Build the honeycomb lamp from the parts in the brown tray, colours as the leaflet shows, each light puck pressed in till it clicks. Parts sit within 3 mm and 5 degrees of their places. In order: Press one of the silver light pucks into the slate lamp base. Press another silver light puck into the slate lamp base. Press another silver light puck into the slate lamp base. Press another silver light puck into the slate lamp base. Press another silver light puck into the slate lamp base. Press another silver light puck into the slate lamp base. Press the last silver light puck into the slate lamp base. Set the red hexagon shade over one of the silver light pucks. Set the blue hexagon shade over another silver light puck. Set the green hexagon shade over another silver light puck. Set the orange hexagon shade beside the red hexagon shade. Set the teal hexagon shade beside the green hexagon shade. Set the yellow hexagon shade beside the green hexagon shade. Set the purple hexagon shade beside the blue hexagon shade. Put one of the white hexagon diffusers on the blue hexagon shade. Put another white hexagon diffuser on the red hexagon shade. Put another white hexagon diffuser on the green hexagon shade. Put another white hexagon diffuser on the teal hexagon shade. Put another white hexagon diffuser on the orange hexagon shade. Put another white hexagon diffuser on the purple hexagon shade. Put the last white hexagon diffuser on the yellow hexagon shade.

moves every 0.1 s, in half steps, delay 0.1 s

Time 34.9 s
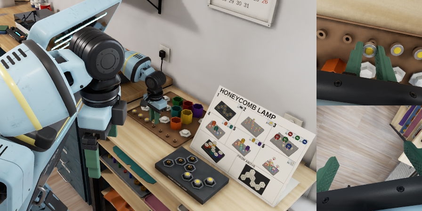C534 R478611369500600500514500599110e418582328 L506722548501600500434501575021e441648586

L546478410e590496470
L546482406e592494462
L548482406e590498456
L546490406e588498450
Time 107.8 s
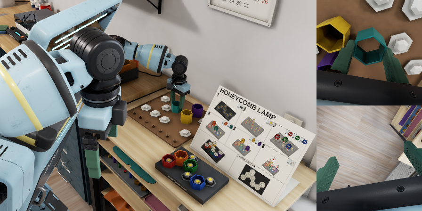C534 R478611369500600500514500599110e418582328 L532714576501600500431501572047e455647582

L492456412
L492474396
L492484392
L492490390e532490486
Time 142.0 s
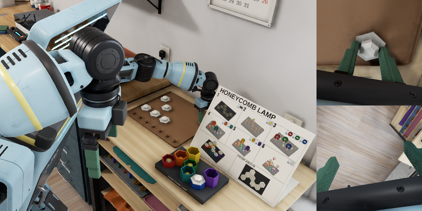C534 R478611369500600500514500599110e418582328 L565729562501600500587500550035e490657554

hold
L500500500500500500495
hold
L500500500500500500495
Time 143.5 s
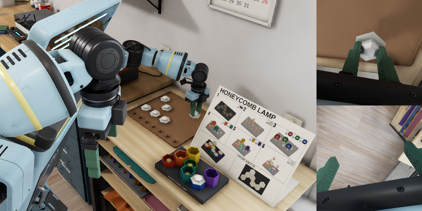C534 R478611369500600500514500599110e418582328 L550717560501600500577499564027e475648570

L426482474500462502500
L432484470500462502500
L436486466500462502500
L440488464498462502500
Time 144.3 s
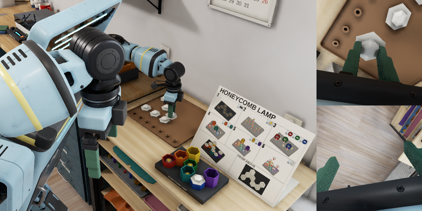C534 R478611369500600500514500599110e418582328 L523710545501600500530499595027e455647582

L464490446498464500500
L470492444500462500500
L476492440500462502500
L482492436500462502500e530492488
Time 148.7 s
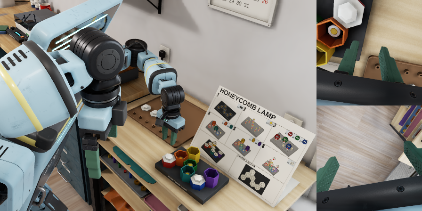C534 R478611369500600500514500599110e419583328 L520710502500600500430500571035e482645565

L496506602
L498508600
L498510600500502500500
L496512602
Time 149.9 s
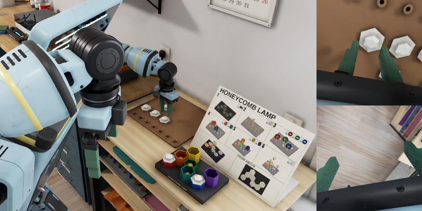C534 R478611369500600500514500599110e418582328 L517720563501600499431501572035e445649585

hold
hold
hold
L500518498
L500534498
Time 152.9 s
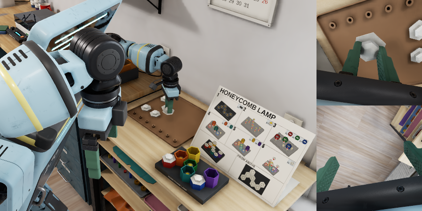C534 R478612369500600500514500599110e419582328 L520704545501600500478501598027e452646583

L510484446500538500500
L512488448500538500500
L512490448500538500500
L512494448500538500500
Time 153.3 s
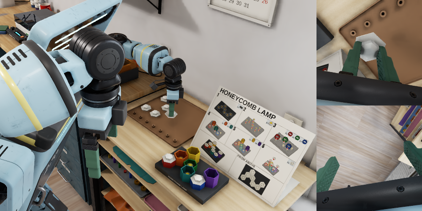C534 R478611369500600500514500599110e418582328 L523701534501600500507500600027e460644580

L512494448500538500500
L514496450500538500500
L514496450500538500500e538490476
L514498448500538498500e538490474
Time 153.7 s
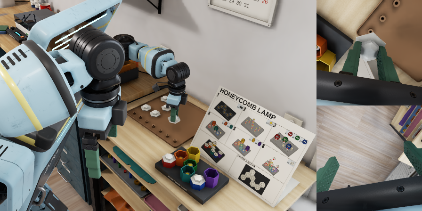C534 R478611369500600500514500599110e418582328 L526700523500600500535500594027e468644575

L516498448500538498500e538492472
L514502448500538500500
L516502446498538500500
L516506446500538500500
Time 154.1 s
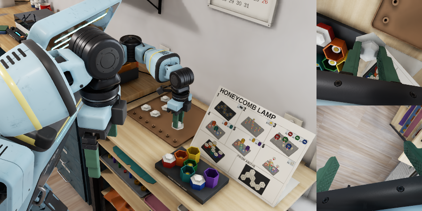C534 R478611369500600500514500599110e418582328 L529699511501600500560500580027e476642569

L518504446500538500500
L518506444500538500500
L518508442500536500500
L520512438500538498500e538496456
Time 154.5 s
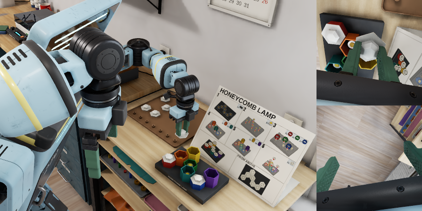C534 R478611369500600500514500599110e418582328 L533701499500600500580500560027e485642562

L522514436500538498500
L526516432500538500500
L526522432500534500500
L522526442500526498500
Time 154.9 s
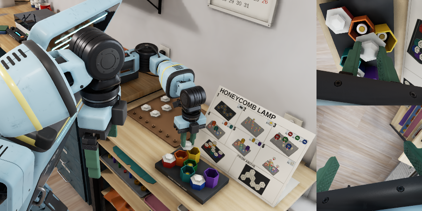C534 R478611369500600500514500599110e418582328 L538704485500600500594500535027e494643550

L516528458500516498500
L508518480
L502506494
hold
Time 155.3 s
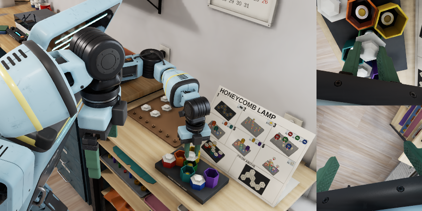C534 R478611369500600500514500599110e418582328 L541709478501600500597499525027e499645542

hold
L500506500500502502500
L502514502500502504500
L502524502
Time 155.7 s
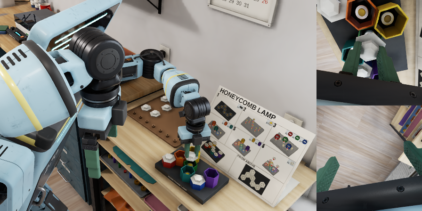C534 R478611369500600500514500599110e418582328 L541709478500600500597500524027e499646542

L500528500
L500528500
L500524500e502504496
L500518500
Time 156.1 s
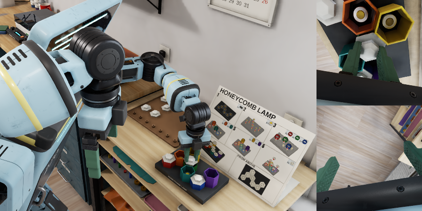C534 R478611369500600500514500599110e418582328 L541715478499600500597501524027e499648541

L500512500
L500512500
L500510500
L500506500
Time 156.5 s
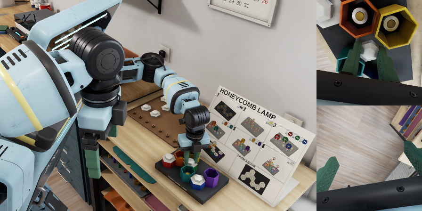C534 R478611369500600500514500599110e418582328 L541718478500600500597500524027e499649540

hold
L500502500
hold
L500502500500500500510
L500502500500500500508
hold
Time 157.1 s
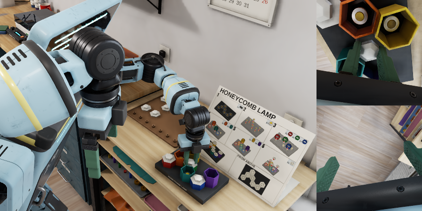C534 R478611369500600500514500599110e418582328 L541719478499600500597501524034e499650541

hold
L500496500
L500476500
L500452502
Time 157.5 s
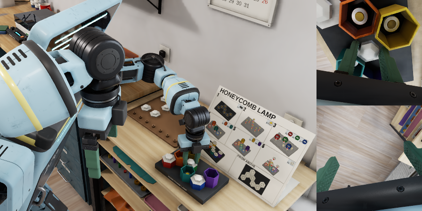C534 R478611369500600500514500599110e418582328 L541718478499600500597501524035e499649541

L494430516500490500500
L488424534500478500500
L482436552500470500500
L476460564500464500500e464478556
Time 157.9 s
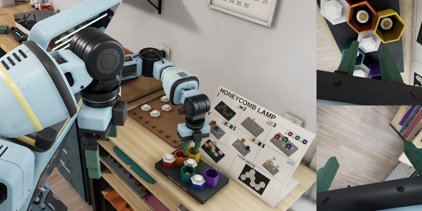C534 R478611369500600500514500599110e418582328 L540705481500600499595500532035e497644545

L474480568500462500500e458484560
L476488568500462502500
L476496564500464502500
L478498560500464500500
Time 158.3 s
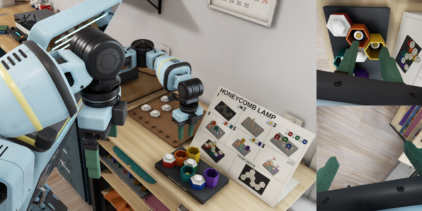C534 R478612369500600500514500599110e418582328 L535699496500600499583501556035e489641557

L480502560502462500500
L480504558502462500500
L480506556500464502500
L480506554500464502500
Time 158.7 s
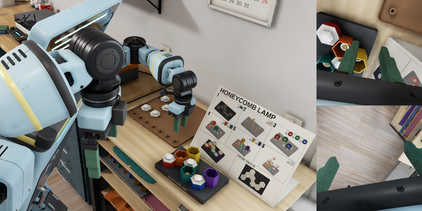C534 R478611369500600500514500599110e418582328 L530699508500600500564500577035e480642567

L482506552500464500500
L482508552500464500500
L480510552500464500500
L480510552500462500500
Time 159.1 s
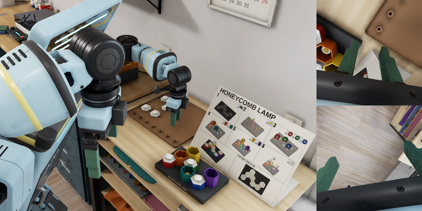C534 R478611369500600500514500599110e418582328 L526701520500600499541501591035e471644574

L482510552500462500500
L482512552500464500500
L482512552500464500500
L482512552500462500500
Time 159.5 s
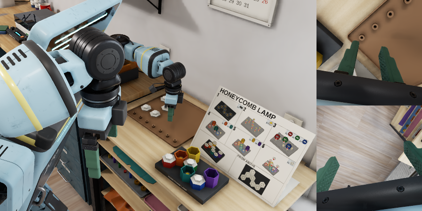C534 R478611369500600500514500599110e418582328 L521704533500600499510501599035e459646580

L482514552500462500500
L480516554500464500500
L480516556502464500500
L480516556502464500500
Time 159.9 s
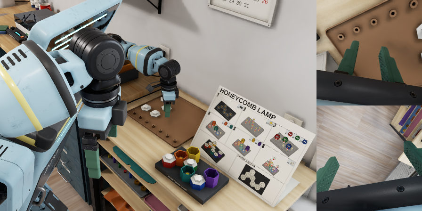C534 R478611369500600500514500599110e418582328 L517706543501600499485501599035e452647583

L480518558500464500500
L480520560500462500500
L478522562500462500500
L476526566500464500500
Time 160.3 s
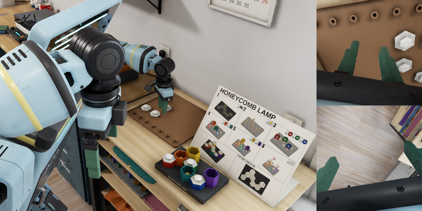C534 R478611369500600500514500599110e418582328 L513710556501600500459501591035e442647586

L476530570500464500500
L476532568500466500500e462508506
Re498500502 L480534556500476500500e472510504
L486530540500486500500
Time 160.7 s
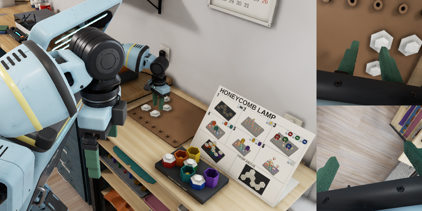C534 R478611369500600500514500599110e419583328 L508716570501600500436501577035e434648587

L494514520
hold
hold
hold
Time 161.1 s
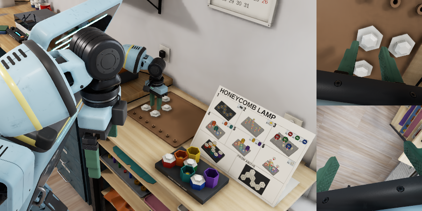C534 R478612369500600500514500599110e418582328 L505721576501600499431501572035e431649588

L500518498
L502534498
L500540498
L500534500
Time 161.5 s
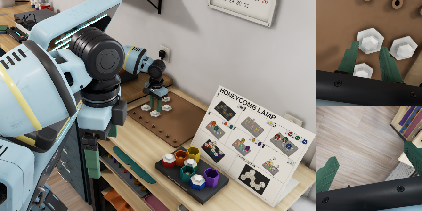C534 R478611369500600500514500599110e418582328 L506724575501600500431501573035e432649588

L500522500
L500510500
L500504500
hold
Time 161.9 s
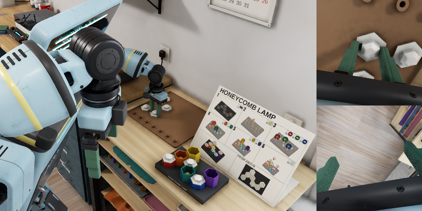C534 R478611369500600500514500599110e418582328 L506729575501600500431501573035e434649587

hold
L500498500500500500495
hold
L500500500500500500495
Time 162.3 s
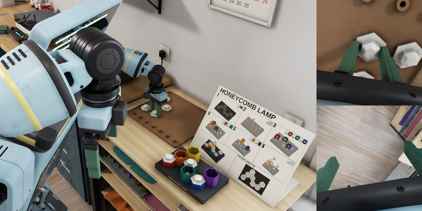C534 R478611369500600500514500599110e418582328 L506729575501600500431501573030e434649587

hold
L500500500500500500495
hold
L500496500500500500495
L500478500
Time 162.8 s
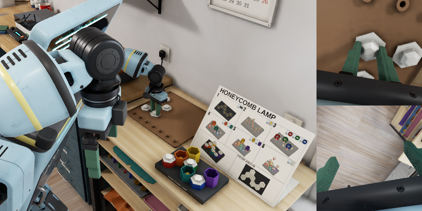C534 R478611369500600500514500599110e418582328 L506729575501600500431501573027e434649587

L502460494500500500504
L510454462
L520458428
L528466408
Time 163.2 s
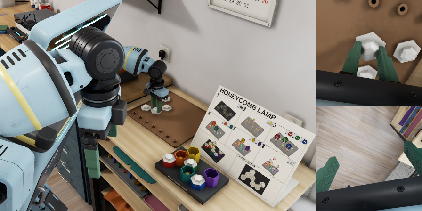C534 R478611369500600500514500599110e418582328 L507721570501600500431501572027e433648587

L528474404
L528478402
L528480402500498500500
L528482402e574492478
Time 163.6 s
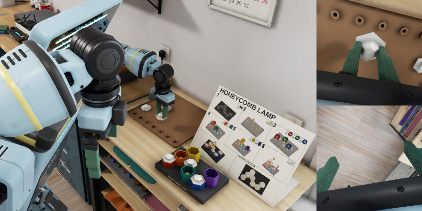C534 R478611369500600500514500599110e418582328 L513715549501600500431501572027e444648585

L528482402e576486472
L530482402
L528486402
L528486402
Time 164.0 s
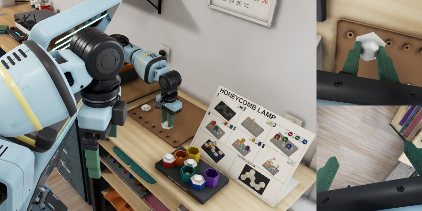C534 R478612369500600500514500599110e418582328 L521711525501600500431500572027e465646577

L528486402
L528488400
L528488400e574488436
L530490402e570486432
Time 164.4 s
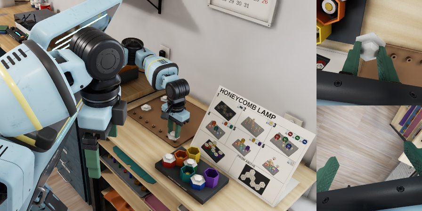C534 R478611369500600500514500599110e418582328 L527709504500600500430500572027e481644565

L530490400
L528492400
L528492400
L528498402
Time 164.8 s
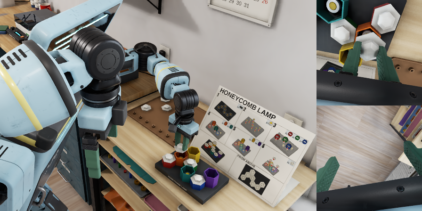C534 R478611369500600500514500599110e418582328 L533707482500600500430500572027e495643548

L526502410e542498418
L520508430
L514512456
L506510480500498500500
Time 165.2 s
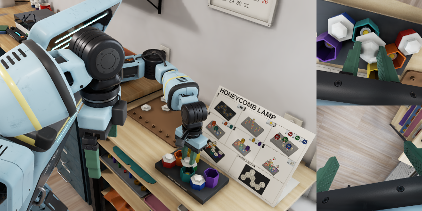C534 R478611369500600500514500599110e418582328 L537708467500600500431500572027e501643536

hold
hold
L500500500
L500502500
L500508502
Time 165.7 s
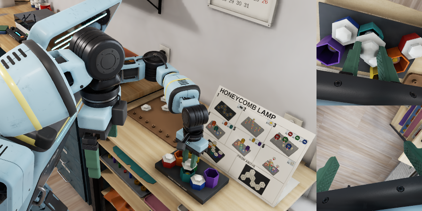C534 R478611369500600500514500599110e418582328 L538708466500600500430500571027e502644533

L500514502498502500500
L500520502
L500524502
L500522500
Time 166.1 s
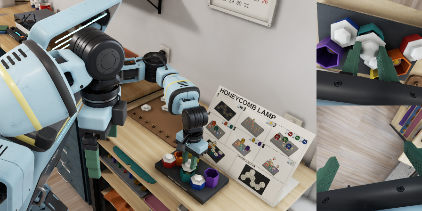C534 R478611369500600500514500599110e418582328 L538711466500600499430501572027e502645534

L500514500
L500510500
L500510500
hold
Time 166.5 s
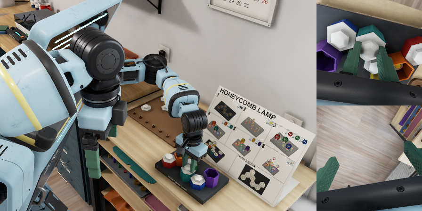C534 R478611369500600500514500599110e418582328 L538715466500600499430501572027e502647533

L500502500
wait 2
L500502500500500500510
L500502500500500500508
hold
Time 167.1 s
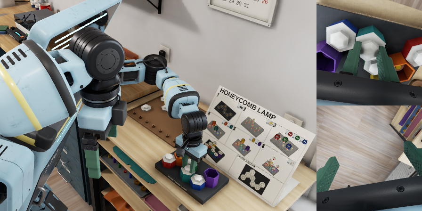C534 R478611369500600500514500599110e418582328 L538715466501600499430501572028e502648533

hold
L500488500
L500468500
L496456518
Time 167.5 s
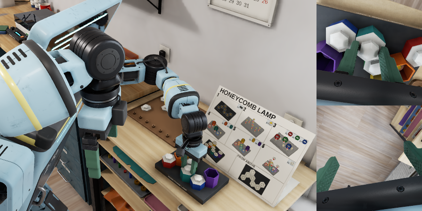C534 R478611369500600500514500599110e418582328 L538715466500600499430501572035e502647533

L488458552e480472548
L482472580e466478572
L480488596e456492582
L480498602e450502582
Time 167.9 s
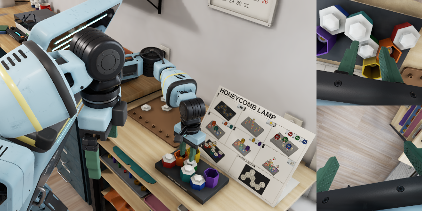C534 R478612369500600500514500599110e418582328 L536707476501600499431501572035e498643543

L480502604e444502580
L482504602e442502572
L482504602
L482508602
